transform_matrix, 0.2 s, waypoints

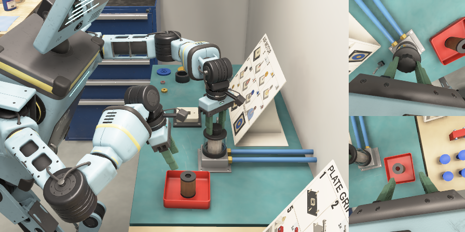R 495 -181 175, 37 7 -93, 16 -99 -1, 63. L 592 43 138, 0 0 -100, -66 -75 0, 43. Base. Camera 678 -1134 925, -16 83 -53, 98 18 -1
right matrix: 0.913 0.161 0.374 0.495 0.147 -0.987 0.067 -0.181 0.380 -0.007 -0.925 0.175; gripper: 0.063
left matrix: 0.749 -0.663 0.004 0.592 -0.663 -0.749 0.001 0.043 0.003 -0.004 -1.000 0.138; gripper: 0.043
base: 0.000 0.000 0.000

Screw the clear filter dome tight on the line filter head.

right matrix: 0.913 0.162 0.374 0.495 0.147 -0.987 0.067 -0.181 0.380 -0.007 -0.925 0.176
left matrix: 0.747 -0.665 0.007 0.592 -0.665 -0.747 0.009 0.044 -0.001 -0.011 -1.000 0.138; gripper: 0.030
